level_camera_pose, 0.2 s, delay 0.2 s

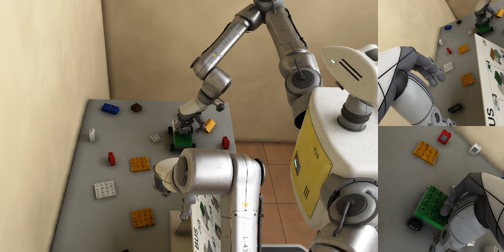R 67 1014 1111, 15 99 1, -99 15 -7, 14, tips 16 29 122, 18 72 123, 7 47 80, -11 43 71. L 13 706 558, 0 100 0, 48 0 -88, 67, tips 12 -9 134, 25 -92 136, 7 -92 135, -11 -43 71. Base. Camera 1076, 4 66 75, 100 -6 0
R517754528515599501401515493014t500500500i500500500m500500500r500500500 L503676389500600500548500412067t500500500i500500500m500500500r500500500 B500500500

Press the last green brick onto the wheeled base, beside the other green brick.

R517758528515599502401515493015i499501500m500501499r500501500 L503677389500600500548500412067
